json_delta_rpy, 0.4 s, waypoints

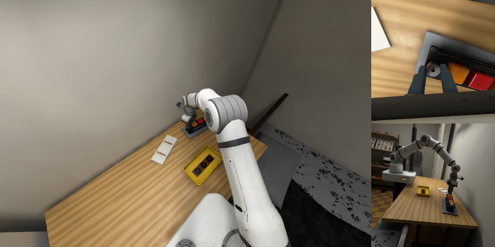R 384 574 963, 0 -1 -100, 98 19 0, 25. Base. Head 45 50. Camera -22 205 1633, 46 45 -77, 71 -71 0

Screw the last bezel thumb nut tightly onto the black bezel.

{"arm": {"position": {"x": 0.0, "y": 0.0, "z": 0.8}, "rotation": {"roll": 0.3, "pitch": -0.2, "yaw": -28.6}, "grip": 0.17}, "base": {"forward": 0.2, "left": 0.0, "turn_left": 0.0}}
